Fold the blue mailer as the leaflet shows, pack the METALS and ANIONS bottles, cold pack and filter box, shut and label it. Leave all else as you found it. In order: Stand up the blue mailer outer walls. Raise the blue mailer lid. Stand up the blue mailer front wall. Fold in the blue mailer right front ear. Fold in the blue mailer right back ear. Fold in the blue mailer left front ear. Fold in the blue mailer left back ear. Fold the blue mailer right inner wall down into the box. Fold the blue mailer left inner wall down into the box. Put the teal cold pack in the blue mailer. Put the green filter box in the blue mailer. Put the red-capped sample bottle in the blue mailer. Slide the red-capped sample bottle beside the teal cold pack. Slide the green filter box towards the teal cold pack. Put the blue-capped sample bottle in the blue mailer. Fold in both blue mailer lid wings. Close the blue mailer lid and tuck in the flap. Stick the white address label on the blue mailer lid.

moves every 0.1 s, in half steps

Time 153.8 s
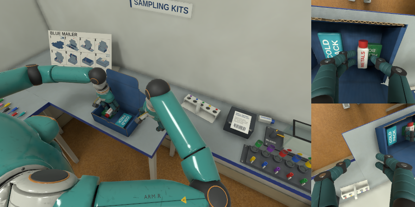C546 R494643357489596524431475568059t500461645i512538647m488537646e527605276 L437669398500600508412496548034t500526645i512475646m488475647e363615402

L500512500
L500506500
hold
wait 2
Lt500496500i500504500m500505500
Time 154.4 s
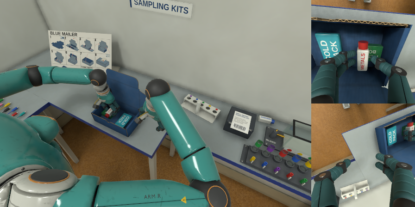C546 R494643357489596524431475568059t500461645i512538647m488537646e527605276 L437670398500600508412496548034t500526645i512475646m488475647e363616402

hold
Lt500496500i500504500m500505500
Lt500496500i500504500m500506500
Lt500496500i500504500m500505500
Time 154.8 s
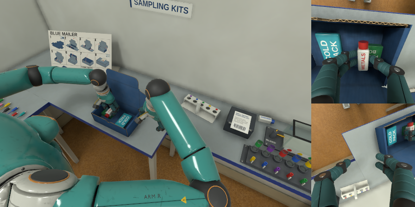C546 R494643357489596524431475568059t500461645i512538647m488537646e527605276 L437670398500600508412496548024t500522645i512480646m488481647e363616402

Lt500496500i500504500m500506499
Lt500499500i500501500m500502499
Lt500496498i500502499m500504498
L500500500t500492497i500505498m500507498
